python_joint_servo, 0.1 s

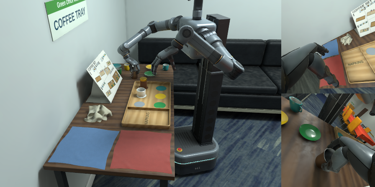R joints 46 67 -63 92 113 -84 -112, 455 -290 59, 0 1 -100, -75 66 0, 46, tips 17 16 124, 26 77 125, 6 79 124, -13 40 61. L joints -16 65 45 133 76 -92 21, 416 441 381, 0 0 -100, -100 0 0, 96, tips 17 13 122, 29 -106 123, 6 -107 125, -18 -107 121. Torso joints 717. Base. Camera 759 1527 868, -17 -86 -49, -98 20 -2
right.servo_j([0.799, 1.170, -1.100, 1.601, 1.976, -1.469, -1.961])
right.gripper.move(0.046)
right.move_thumb(0.017, 0.016, 0.124)
right.move_index(0.026, 0.077, 0.125)
right.move_middle(0.006, 0.079, 0.124)
right.move_ring(-0.013, 0.040, 0.061)
left.servo_j([-0.284, 1.137, 0.794, 2.329, 1.323, -1.606, 0.362])
left.gripper.move(0.096)
left.move_thumb(0.017, 0.013, 0.122)
left.move_index(0.029, -0.106, 0.123)
left.move_middle(0.006, -0.107, 0.125)
left.move_ring(-0.018, -0.107, 0.121)
torso.move(0.717)
base.move(0.000, 0.000, 0.000)

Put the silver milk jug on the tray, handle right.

right.servo_j([0.802, 1.174, -1.096, 1.604, 1.980, -1.474, -1.958])
right.gripper.move(0.031)
right.move_thumb(0.018, 0.031, 0.122)
right.move_index(0.025, 0.069, 0.124)
right.move_middle(0.006, 0.071, 0.123)
right.move_ring(-0.013, 0.041, 0.058)
